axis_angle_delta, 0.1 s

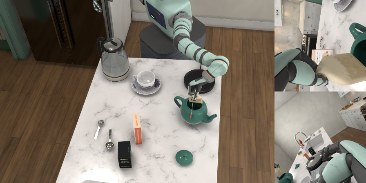R 441 -53 318, -31 93 -18, 95 31 -4, 81, tips 13 -10 103, 18 89 104, 3 90 105. L 427 714 207, 43 38 -82, -67 75 0, 0, tips 9 -34 106, 14 -44 106, 5 -38 53. Camera 1218 1508 1540, -34 -56 -75, -82 57 -5

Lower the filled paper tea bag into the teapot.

right position: 0.0 0.0 0.0; rotation: 0.99 0.15 0.03 0.1
left position: -0.2 -0.7 -0.9; rotation: -0.59 0.80 -0.13 0.1; thumb: 0.5 -1.5 -0.4; index: 0.2 1.3 -0.4; middle: 0.0 0.0 0.0
